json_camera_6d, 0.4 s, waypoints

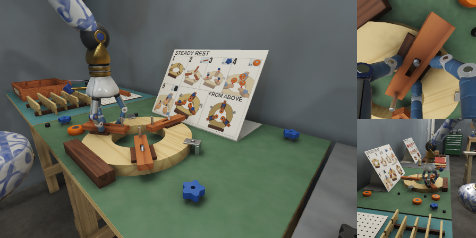R -225 14 610, 0 94 35, 25 -34 91, 45, tips 0 -31 147, 26 15 146, -26 15 146. Base. Camera 279, -1 -94 -35
{"arm": {"position": [-0.225, 0.014, 0.610], "rotation": [-0.968, -0.087, 0.234, 0.250, -0.341, 0.906], "gripper": 0.045, "thumb": [0.000, -0.031, 0.147], "index": [0.026, 0.015, 0.146], "middle": [-0.026, 0.015, 0.146]}, "base": [0.000, 0.000, 0.000]}

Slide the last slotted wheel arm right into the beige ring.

{"arm": {"position": [-0.221, 0.016, 0.611], "rotation": [-0.966, -0.090, 0.241, 0.257, -0.349, 0.901], "gripper": 0.030, "thumb": [0.000, -0.026, 0.146], "index": [0.024, 0.012, 0.146], "middle": [-0.025, 0.012, 0.145]}, "base": [0.000, 0.000, 0.000]}
